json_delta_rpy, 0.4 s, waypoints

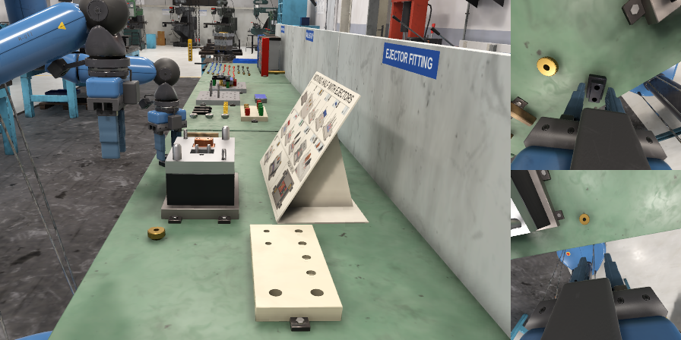R 385 -221 182, 0 0 -100, 0 -100 0, 31. L 410 254 35, 0 0 -100, -75 -66 0, 40. Base. Camera 588 -1006 398, 5 95 -31, 100 -4 2

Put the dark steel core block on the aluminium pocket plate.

{"right": {"position": {"x": 0.1, "y": 0.0, "z": 0.0}, "rotation": {"roll": 0.0, "pitch": -0.1, "yaw": 0.0}}, "left": {"position": {"x": -1.1, "y": 0.0, "z": -6.7}, "rotation": {"roll": 0.0, "pitch": -0.1, "yaw": 0.0}, "grip": 0.00}, "base": {"forward": -0.1, "left": 0.1, "turn_left": 0.0}}
